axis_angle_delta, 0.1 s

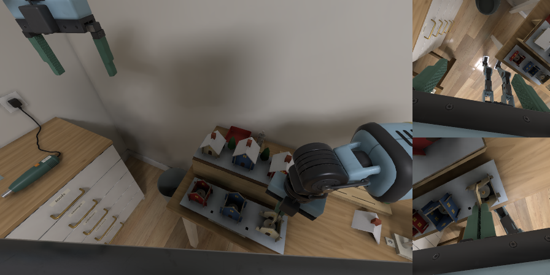R 308 -192 951, 0 0 -100, -56 -83 0, 2. L 471 287 1260, 0 0 -100, 0 -100 0, 110. Base. Camera 130 4 1414, 69 3 -72, 5 -100 0

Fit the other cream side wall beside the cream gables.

right position: 0.5 2.6 -3.0; rotation: 0.06 -0.05 1.00 9.0; gripper: 0.0
left position: 0.0 0.0 0.1; rotation: -0.35 -0.93 -0.07 0.1
base: 0.0 0.0 0.0
